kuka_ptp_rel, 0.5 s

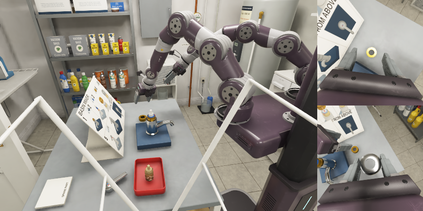R joints -36 47 16 58 41 26 122, 554 250 227, 31 58 -75, 88 -47 0, 54. L joints 28 38 12 100 28 3 131, 512 427 142, 41 19 -89, 16 -98 -14, 70. Torso joints 737. Base. Camera -393 651 643, 81 -29 -50, -35 -94 -3

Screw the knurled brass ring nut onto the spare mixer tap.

R: PTP_REL {A1 0.00, A2 2.29, A3 -5.71, A4 4.45, A5 1.46, A6 -0.78, A7 -1.62}
R: GRIP(44.6)
L: PTP_REL {A1 -0.56, A2 23.95, A3 -14.38, A4 -22.26, A5 -24.60, A6 34.96, A7 24.22}
